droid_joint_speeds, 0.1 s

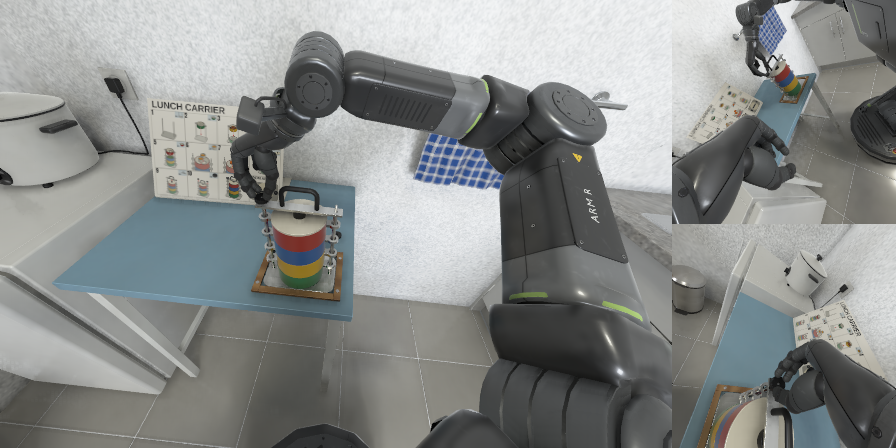R joints 131 46 -100 106 98 -63 30, 506 -122 1038, 0 0 -100, 83 55 0, 13, tips 15 33 124, 24 61 126, 6 61 125, -10 40 66, -21 39 60. L joints 134 73 -90 94 132 -96 -40, 393 338 1102, 0 -1 -100, -25 97 -1, 5, tips 15 -32 124, 15 -62 126, 6 -43 74, -10 -40 66, -22 -39 59. Torso joints 192. Base. Head -31 35. Camera 143 -44 1282, 61 -43 -67, -52 -85 8

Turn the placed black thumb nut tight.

[0.39, -0.53, -0.37, 0.13, -0.48, -0.76, 2.36, 0.87, 0.000, 0.000, 0.000, 0.000, 0.000, 0.000, 0.000, 0.000, 0.000, 0.000, 0.000, 0.000, 0.000, 0.000, 0.000, 0.00, 0.00, 0.00, 0.00, 0.00, 0.00, 0.00, 0.94, 0.000, 0.000, 0.000, 0.000, 0.000, 0.000, 0.000, 0.000, 0.000, 0.000, 0.000, 0.000, 0.000, 0.000, 0.000, 0.000, 0.000, 0.000, 0.00, 0.00, 0.00]
